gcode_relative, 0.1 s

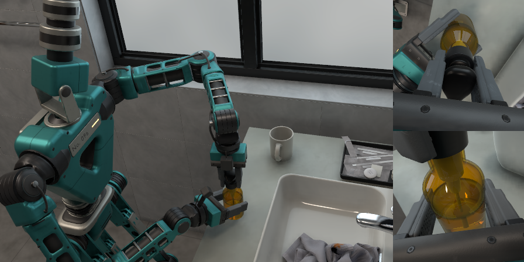R 481 103 53, 56 78 -26, 81 -58 0, 63. L 476 90 139, 1 -6 -100, 99 15 1, 36. Camera 803 -792 1063, -33 72 -61, 93 34 -11

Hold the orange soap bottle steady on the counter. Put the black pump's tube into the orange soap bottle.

T1 G91 G1 X0.0 Y0.0 Z0.0 A0.0 B0.0 C0.0 S53.2
T2 G91 G1 X-0.1 Y0.1 Z-3.7 A0.0 B0.0 C0.0 S0.0
